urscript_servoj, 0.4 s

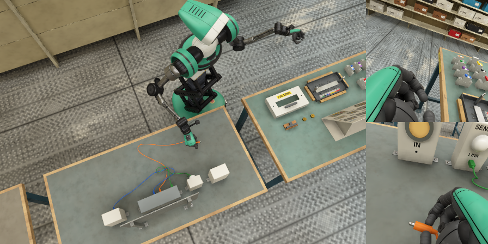R joints -27 35 31 118 42 -57 41, 396 -446 40, 26 33 -91, 79 -62 0, 2, tips 18 34 106, 18 57 108, 6 45 64, -10 43 58, -22 41 52. L joints 10 22 42 120 8 -76 73, 442 590 255, 82 1 -57, 0 -100 -2, 6, tips 18 -32 106, 18 -62 108, 6 -43 74, -10 -40 66, -22 -39 60. Torso joints 324. Base. Camera 755 -925 1948, -27 25 -93, 71 71 -1
servoj([-0.4727, 0.6189, 0.5360, 2.0522, 0.7275, -0.9889, 0.7232]) # right
rq_move(251) # right
set_thumb([0.018, 0.034, 0.106]) # right
set_index([0.018, 0.057, 0.108]) # right
set_middle([0.006, 0.045, 0.064]) # right
set_ring([-0.010, 0.043, 0.058]) # right
set_little([-0.022, 0.041, 0.052]) # right
servoj([0.1699, 0.3786, 0.7399, 2.0879, 0.1335, -1.3178, 1.2738]) # left
rq_move(238) # left
set_thumb([0.018, -0.032, 0.106]) # left
set_index([0.018, -0.062, 0.108]) # left
set_middle([0.006, -0.043, 0.074]) # left
set_ring([-0.010, -0.040, 0.066]) # left
set_little([-0.022, -0.039, 0.060]) # left
set_torso([0.324])
set_base([0.000, 0.000, 0.0000])

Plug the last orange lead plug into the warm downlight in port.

servoj([-0.3451, 0.5293, 0.4873, 2.1438, 0.3833, -1.1576, 1.0526]) # right
rq_move(255) # right
set_thumb([0.019, 0.039, 0.104]) # right
set_index([0.019, 0.052, 0.106]) # right
set_middle([0.006, 0.045, 0.065]) # right
set_ring([-0.010, 0.043, 0.057]) # right
set_little([-0.021, 0.042, 0.052]) # right
servoj([0.1706, 0.3787, 0.7383, 2.0877, 0.1321, -1.3181, 1.2745]) # left
set_thumb([0.018, -0.031, 0.106]) # left
set_index([0.018, -0.063, 0.107]) # left
set_middle([0.007, -0.044, 0.074]) # left
set_little([-0.021, -0.039, 0.059]) # left
set_base([0.000, 0.000, 0.0003])
